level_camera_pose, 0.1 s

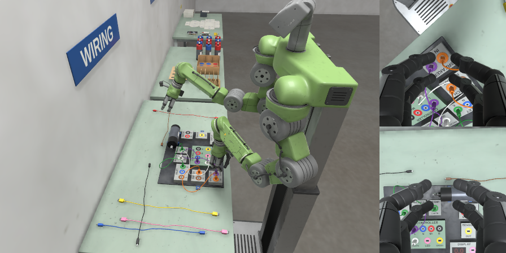R -133 811 1300, -41 91 3, 8 0 100, 30, tips 18 -23 147, 18 23 146, -18 23 147, -18 -23 147. L 157 984 993, 5 100 -5, -71 0 -71, 20, tips 18 18 146, 18 -18 146, -18 -18 146, -18 18 147. Base. Camera 1925, 0 59 81, 100 0 0
R467703575459591503508500600030t500500500i500500500m500500500r500500500 L539746498505600495429500429020t500500500i500500500m500500500r500500500 B500500500

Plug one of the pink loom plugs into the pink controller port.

Rt500501500r500499500 B503497500
